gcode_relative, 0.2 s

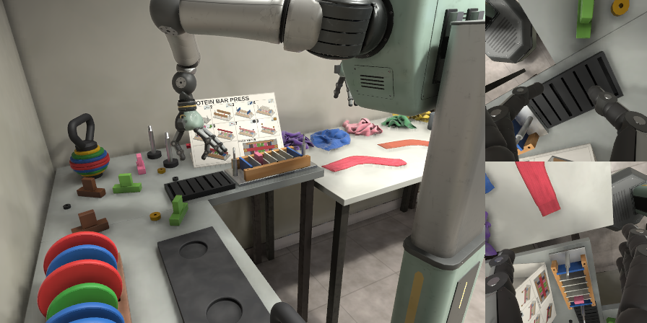R 451 -298 261, 0 0 -100, -94 35 0, 126, tips 0 -75 145, 23 74 147, 0 74 147, -23 74 147. L 534 353 161, -17 7 -98, 70 71 -7, 55, tips 0 37 144, 23 -102 129, 0 -36 146, -23 -102 129. Base. Camera -367 762 548, 76 -51 -39, -57 -82 -4

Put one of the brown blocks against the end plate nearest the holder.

T1 G91 G1 X0.0 Y0.4 Z0.1
T2 G91 G1 X-3.1 Y11.2 Z-0.8 A0.0 B0.2 C2.0 S55.2
